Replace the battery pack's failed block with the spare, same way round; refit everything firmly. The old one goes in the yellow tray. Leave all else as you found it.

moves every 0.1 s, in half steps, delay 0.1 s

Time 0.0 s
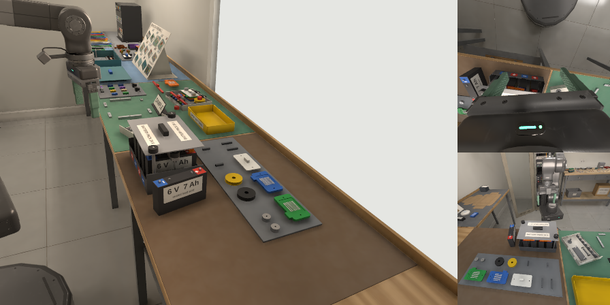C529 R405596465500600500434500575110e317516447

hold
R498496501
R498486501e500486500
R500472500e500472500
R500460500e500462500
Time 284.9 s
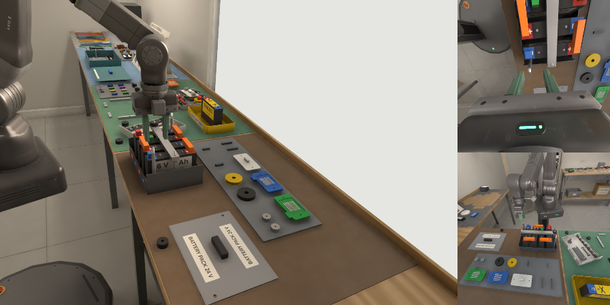C529 R458606444500600501587500550040e390486454

R528502372497416499500
R528510372498416501500
R527520376498418501500
R526542385498422501500
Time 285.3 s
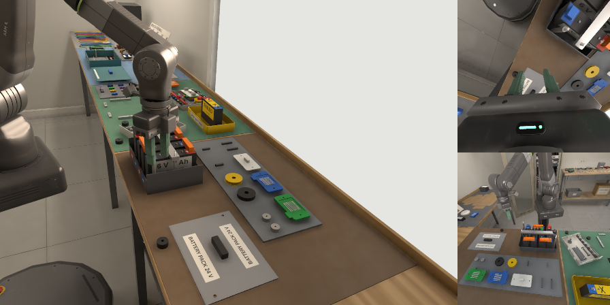C529 R464607417500600500541500591040e398490443

R524566397499426498500
R517592420499432498500
R512608443497440499500
R506602468497452499500
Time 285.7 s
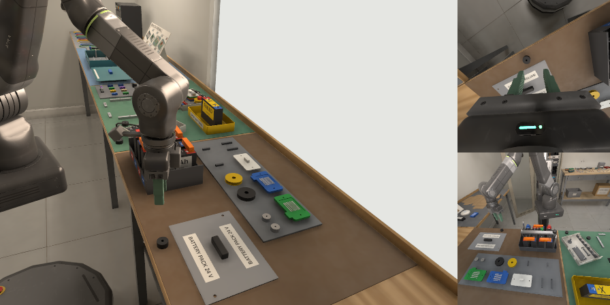C529 R469620395500600501488499599040e411499431

R502584489497464499500
R499548498498482501500
R498518501500494500500
hold
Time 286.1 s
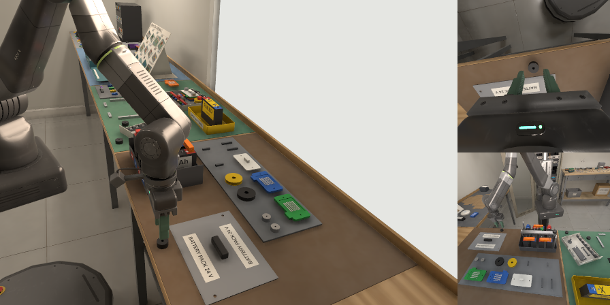C529 R470638390500600500462500592040e421509425

hold
R500524500
R500550500
R498550501
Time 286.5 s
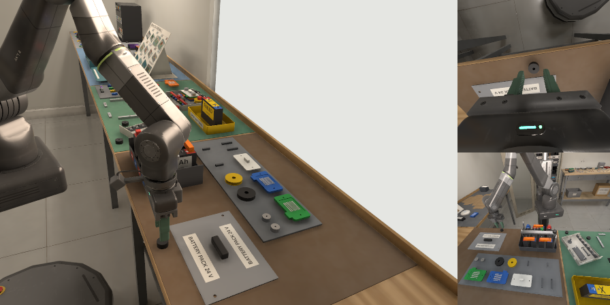C529 R470640390500600500461500592040e422510425

R498532501
R496514501
hold
hold
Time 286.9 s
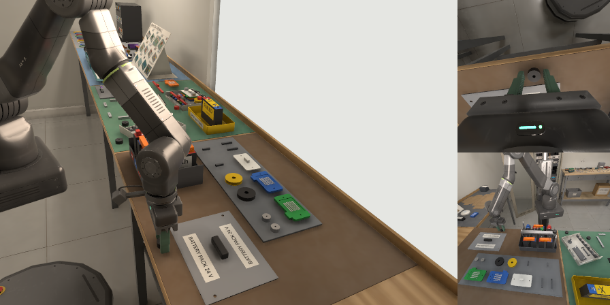C529 R470648390500600500462500592040e426515423

R498498501500500500460
hold
hold
hold
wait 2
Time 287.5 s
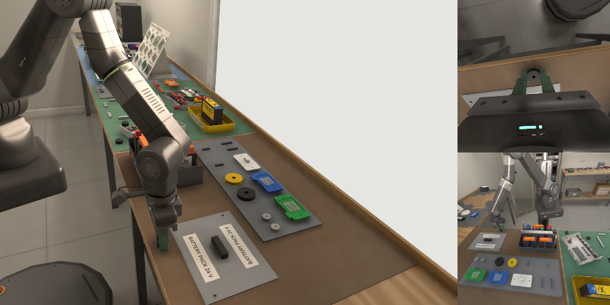C529 R470648390500600500462500592026e426514423

hold
R501492502
R501482502
R498466501
R496456501
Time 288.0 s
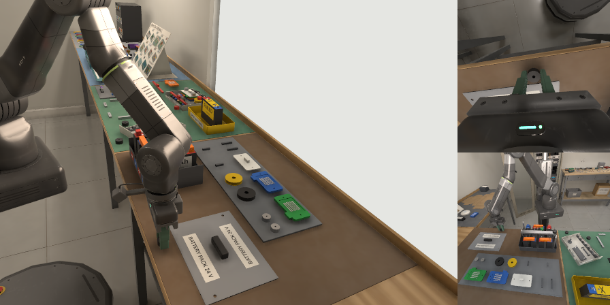C529 R471646390500600500462500592026e426514424

R498468501
R498488501
hold
hold
